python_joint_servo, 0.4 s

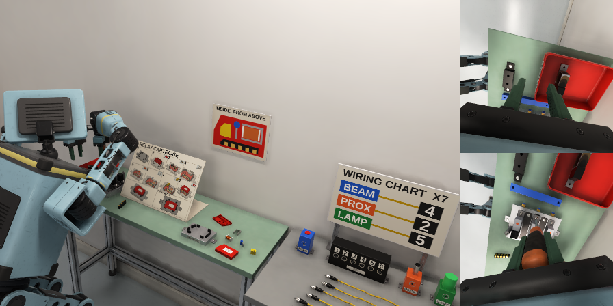R joints 153 -2 -99 73 -58 90 131, 478 77 183, 0 0 -100, 86 52 0, 29. L joints 135 55 -83 112 104 -103 -31, 464 269 132, 0 0 -100, 100 0 0, 40. Torso joints 336. Base. Camera -694 -1318 979, 81 44 -40, 50 -86 6
right.servo_j([2.664, -0.044, -1.726, 1.267, -1.011, 1.579, 2.295])
right.gripper.move(0.029)
left.servo_j([2.356, 0.961, -1.449, 1.949, 1.809, -1.805, -0.543])
left.gripper.move(0.040)
torso.move(0.336)
base.move(0.000, 0.000, 0.000)

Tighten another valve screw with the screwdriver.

right.servo_j([2.707, -0.056, -1.796, 1.267, -0.949, 1.538, 2.774])
right.gripper.move(0.000)
left.servo_j([2.356, 0.960, -1.449, 1.947, 1.809, -1.805, -0.544])
base.move(0.000, 0.000, 0.001)
